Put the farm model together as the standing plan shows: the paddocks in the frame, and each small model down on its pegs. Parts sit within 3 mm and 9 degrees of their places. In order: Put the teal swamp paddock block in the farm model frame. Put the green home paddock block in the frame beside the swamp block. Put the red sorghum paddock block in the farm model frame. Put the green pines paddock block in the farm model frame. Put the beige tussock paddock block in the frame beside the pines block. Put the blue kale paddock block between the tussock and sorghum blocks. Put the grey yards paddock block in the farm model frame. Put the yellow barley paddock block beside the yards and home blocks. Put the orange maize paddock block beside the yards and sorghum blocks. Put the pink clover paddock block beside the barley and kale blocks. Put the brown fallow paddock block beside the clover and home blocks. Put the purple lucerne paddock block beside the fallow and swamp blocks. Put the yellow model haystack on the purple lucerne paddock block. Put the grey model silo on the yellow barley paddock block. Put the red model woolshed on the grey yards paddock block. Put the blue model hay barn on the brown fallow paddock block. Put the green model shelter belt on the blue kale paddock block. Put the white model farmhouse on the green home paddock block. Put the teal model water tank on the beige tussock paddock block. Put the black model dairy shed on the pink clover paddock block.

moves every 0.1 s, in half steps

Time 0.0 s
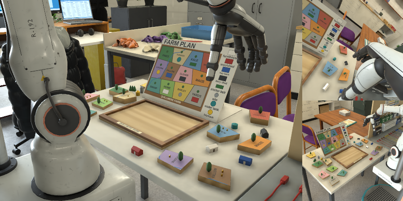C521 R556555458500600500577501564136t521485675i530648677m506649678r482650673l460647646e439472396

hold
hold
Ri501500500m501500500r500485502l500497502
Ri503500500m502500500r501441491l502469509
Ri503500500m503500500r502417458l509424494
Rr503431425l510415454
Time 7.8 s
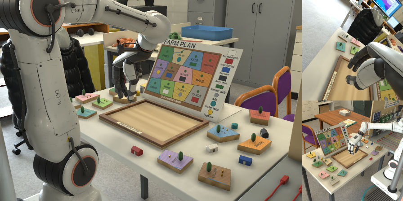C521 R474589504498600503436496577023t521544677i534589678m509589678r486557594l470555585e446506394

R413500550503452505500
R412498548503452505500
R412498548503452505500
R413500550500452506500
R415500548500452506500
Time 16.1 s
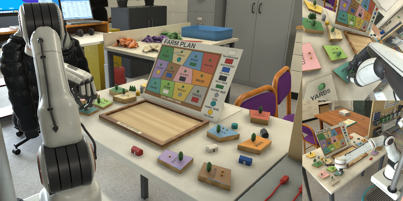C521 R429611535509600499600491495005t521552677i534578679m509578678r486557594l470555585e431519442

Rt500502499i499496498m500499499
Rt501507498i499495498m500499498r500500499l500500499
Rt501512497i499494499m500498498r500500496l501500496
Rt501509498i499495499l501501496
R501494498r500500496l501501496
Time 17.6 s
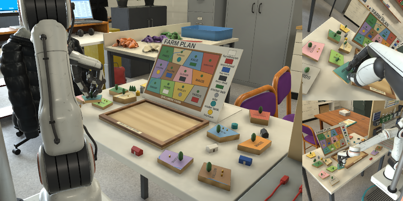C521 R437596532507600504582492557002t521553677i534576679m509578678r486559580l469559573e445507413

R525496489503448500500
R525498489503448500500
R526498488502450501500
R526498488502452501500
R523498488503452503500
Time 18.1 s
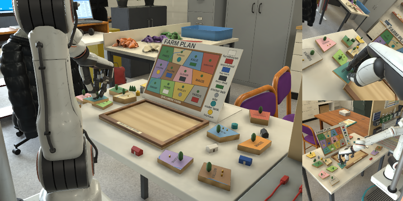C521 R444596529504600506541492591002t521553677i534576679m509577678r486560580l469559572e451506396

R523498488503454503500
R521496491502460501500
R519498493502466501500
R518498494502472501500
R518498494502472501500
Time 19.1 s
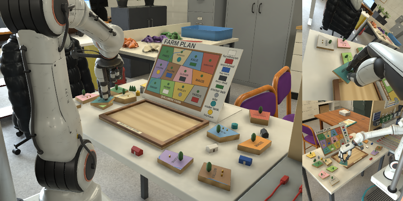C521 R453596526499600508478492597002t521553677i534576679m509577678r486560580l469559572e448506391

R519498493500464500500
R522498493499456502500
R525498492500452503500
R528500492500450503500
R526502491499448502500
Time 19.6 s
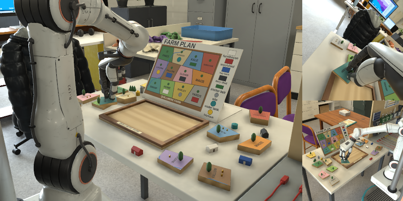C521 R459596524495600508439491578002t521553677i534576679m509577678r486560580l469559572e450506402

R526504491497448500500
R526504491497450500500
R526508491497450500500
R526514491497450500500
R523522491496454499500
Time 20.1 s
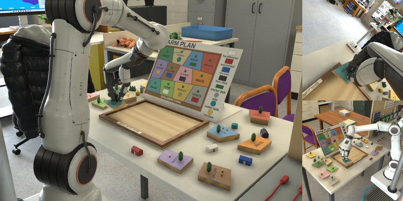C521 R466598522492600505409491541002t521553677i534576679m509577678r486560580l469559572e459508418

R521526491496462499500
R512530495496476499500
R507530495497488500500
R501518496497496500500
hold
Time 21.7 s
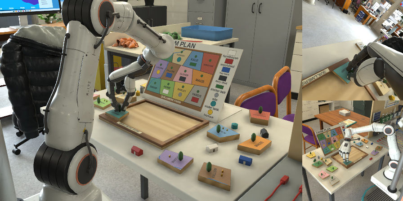C521 R468608520490600499404491528002t521553677i534576679m509577678r486560580l469559572e464512429

R497508497
R497508497
R500506497
R500502497t503510497i498493497m500496499r499501499
hold
hold
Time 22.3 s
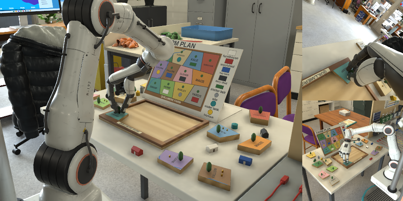C521 R467610520490600500404491528002t521553677i534576679m509577678r486561580l469559572e464512429

Rt501505499i499497499m500498499
Rt499500500i500500501m500500499r501500500
Rt500499500i500501500m500501500
Rt500498500i500501500m500502500
Rt500498500i500503500m500503500
Rt500497500i500503500m500503500r499500500
Rt500493500i500513500m500509500r499500504l501498504
Rr500498505l500498504
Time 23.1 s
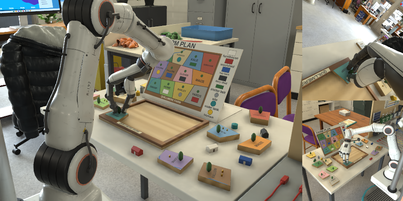C521 R467610520490600500404491528013t521548677i534583679m509583678r486560581l469559573e464512429

Ri499506499r500496506l501497508
Rr500498507l500499505
Rt501500500r500499506l500500504
Rr500500506l500500502
Rr500500503l501500502
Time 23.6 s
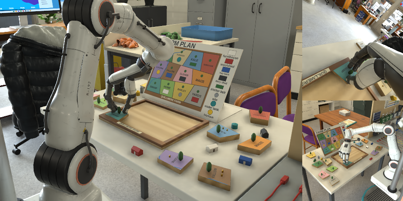C521 R467610520490600500404491528023t521544677i533589678m509589678r486557591l469556581e464512429

R501496498r500500503l501500502
R501490498l501500502
R500482497
R500472497l500499501
R500462497
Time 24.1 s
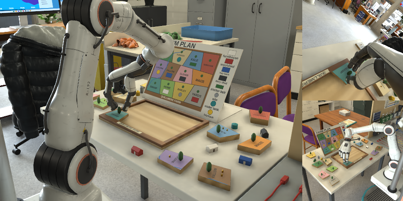C521 R467606520490600500405491528023t521544677i533589678m509589678r486557594l470556584e464512428

R491458511500494500500
R472466534500484500500
R452478556501474498500
R442490569501468498500
R439498575501466498500
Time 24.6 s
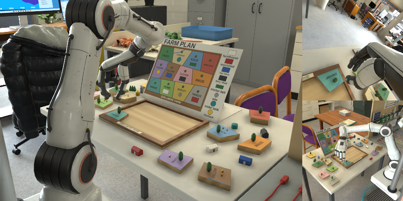C521 R460599529491600499401492514023t521544677i533589678m509589678r486557594l469555584e464516438

R437500578503464500500
R439500572503466500500
R444502566503470503500
R457508550503476503500
R473516532503484500500
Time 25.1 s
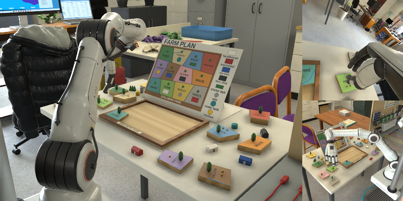C521 R443600550492600497402492481023t521544677i533589678m509589678r486557594l469555584e462532462

R487514515
R495506503502498501500
hold
hold
hold
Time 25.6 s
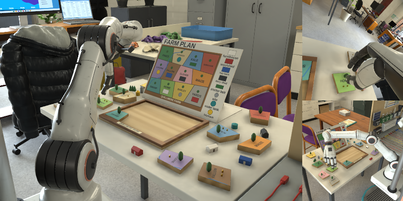C521 R441602553492600497403492477023t521544677i533589678m509589678r486557594l469555584e461535465

R501518498
R503538500503502500500
R501542498
R500530497
R501516498500500500500
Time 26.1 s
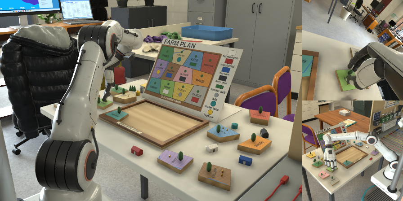C521 R441611553492600498403492478023t521544677i533589678m509589678r486557594l469555584e461535465

hold
hold
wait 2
Rt500504500i500497500m500497500
Rt500506500i500495500m500495500
Rt500506500i500495500m500495500
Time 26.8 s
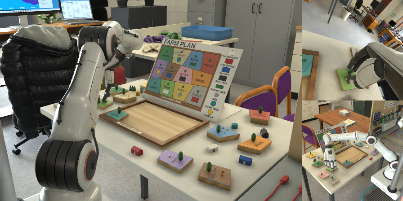C521 R442611553492600498403492478017t522548677i533586678m509586678r486557594l469555584e461536466

Rt500506500i500494500m500495500
Rt500505500i500494500m500495500
Rt500505500i500494500m500495500
Rt500501500i500499500m500495500
Rt500502499i500498499m500499499
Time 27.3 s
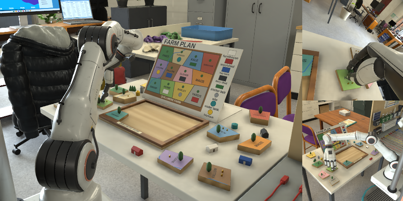C521 R441611553492600498403492478005t522553677i534580679m509579679r486557594l469555584e461536465

Rt500506497i499496498m500498498r500500498l501500499
Rt500509497i499495498m500498498r500500496l501501496
R500494497r500500496
R498470496t501508498r500500496l501501496
R500442494500504500500r500500496l501501497
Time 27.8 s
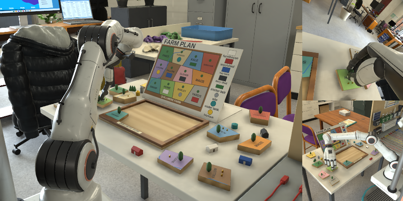C521 R441607553492600498403492478003t521554676i534579678m509579678r486557589l470557579e461535465

R508428488500518500500m499497499r500500496l501501497
R517432480500534500500r500501496l500501497
R522452474500546500500t501508498r500501496l500501497
R522472471502550501500t501509497i499495498m500496498r499501496l500501497
R523488470502552501500t501510497r499501496l500501497
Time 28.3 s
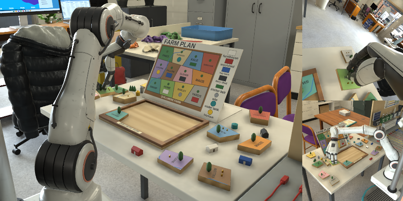C521 R446595548492600500402492515003t521555676i534579678m509579677r486558583l470558574e462522449

R523494470502552501500
R523496470501552498500r500502498l500501498
R523496470501552498500
R523498470503552500500
R523498470503550500500r499502499
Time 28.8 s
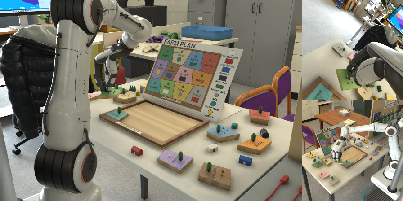C521 R453594540493600504421491560002t521555676i534579678m509579677r486560580l469560572e458511427

R523498470501550498500
R523498470501552498500
R523498470501552498500
R522498471501552498500
R520500473500550497500
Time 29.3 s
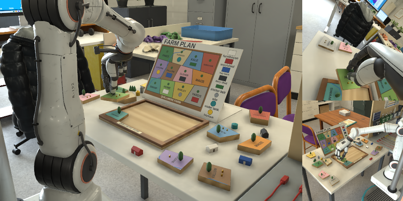C521 R459594533495600508460491591002t521555676i534579678m509579677r485561580l469560572e452506406

R522500471500550497500
R523498473500548497500
R521498476500546497500
R518498479500542497500
R518498479500540497500
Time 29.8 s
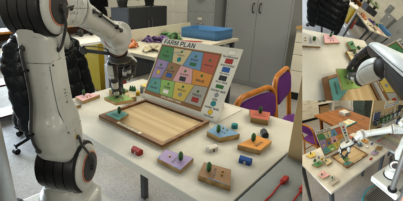C521 R465594527499600509502491600002t521555676i534579678m509579677r485561580l469560572e448506392

R515498479498538496500
R515500479498538496500
R518500481500538497500
R520500480500540497500
R521498478497544497500
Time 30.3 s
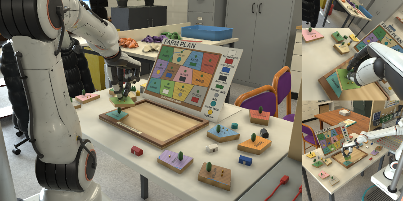C521 R470594522503600508540491591002t521555676i534579678m509579677r485561580l469560572e447507384

R521498476497546497500
R524500475497548497500
R525500474497550497500
R525500477498552496500
R525502477498552496500
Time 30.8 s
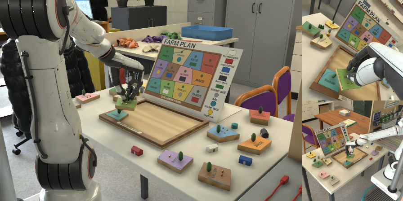C521 R476594516506600507574491567002t521555676i534579678m509579677r485561580l469560572e449507385

R524506475497552497500
R524514475496550499500
R522526477496546499500
R517534483496536499500
R511536491497520497500
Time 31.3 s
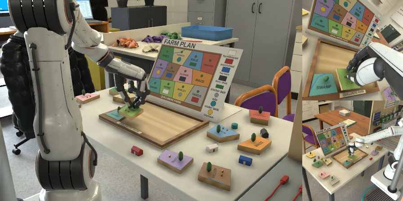C521 R482600509508600503596491527002t521555676i534579678m509579677r485561580l469560572e450506394

R505530497497508497500
R501516498
hold
hold
R501504498497496503500
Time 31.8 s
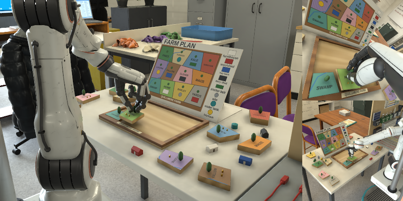C521 R482603509509600501596491526002t521555676i534579678m509579677r485561580l469560572e450506397

R502510501496492505500
R503510500
R501508498500498500500
R500508497
R497510497
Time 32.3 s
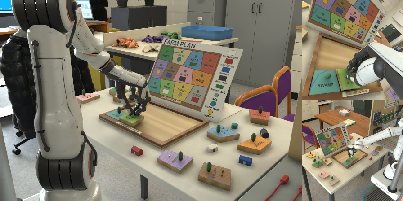C521 R482607509508600500595493530002t521555676i534579678m509579677r485561580l469560572e450506398

R497510497
R498508499
R498504499
R500502497
hold
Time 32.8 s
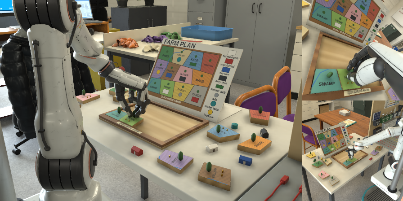C521 R482609509508600500595493530002t521555676i534579678m509579677r485561580l469560572e450506399

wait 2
Rt501505498i499497499m500498499
Rt500499500i500499500m500499500
Ri500501500m500501500
Rt500499500i500502500m500502500
Rt500498500i500503500m500503500
Rt500497500i500503500m500503500
Rt500492500i500508500m500509500r500497504l501498504
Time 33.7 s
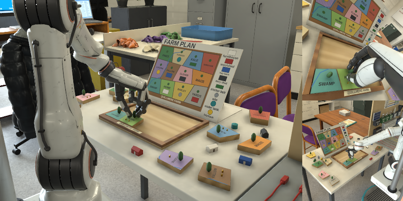C521 R482609509507600500595493530009t521552676i534582678m509582678r485561580l469560572e450506399

Ri500506500m500506500r501496505l500498504
Rr500498509l501497508
Rt500498500r500499505l500499505
Rr500500503l500500504
R501496498r500500503l501500502
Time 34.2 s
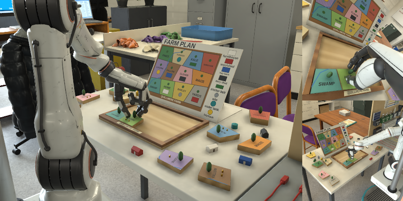C521 R482608509507600500595493530022t521545676i534588678m509588678r486557589l469557581e450506399

R501490498r500500503l501500502
R501484498r500500503l501500502
R500474500r500500503l500500502
R500462500
R515458494l500499501
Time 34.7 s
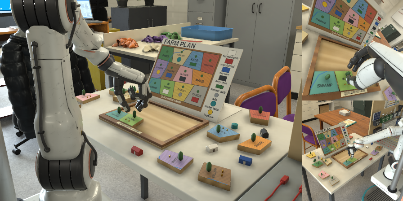C521 R482603509508600500595493530022t521545676i534588678m509588678r486557593l469556583e450506397

R543462487l501499501
R571472479
R589486476500498500500
R596496474
R599498473501498498500
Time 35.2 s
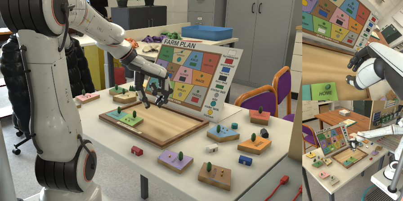C521 R503597504506600500595494531022t521545676i534588678m509588678r486557594l470556584e448506391

R599498473
R599498473
R599500473
R597500472500498497500
R599500473
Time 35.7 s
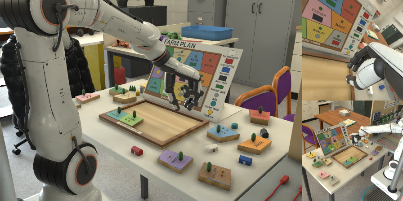C521 R530597497505600499594495533022t521545676i534588678m509588678r486557594l470556584e447506394

R600498478503496497500
R599500485503492497500
R600498493501488496500
R598500505501482496500
R599498516504474495500
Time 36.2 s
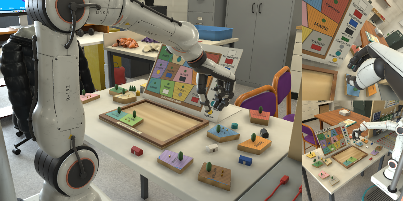C521 R557597496505600501589495545022t521545676i534588678m509588678r486557594l470556584e454506404

R597498525504470495500
R588498530503468497500
R582498533503468497500
R581498535505468497500
R581500535505466497500
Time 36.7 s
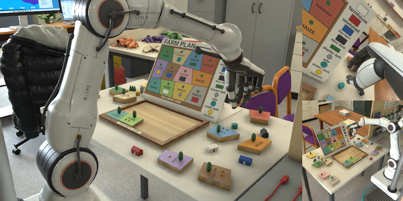C521 R579597504505600503573495568022t521545676i534588678m509588678r486557594l470556584e473511416

R585500536505466497500
R588500538504464498500
R582502536504466498500
R572504532506470500500
R552506526506478500500
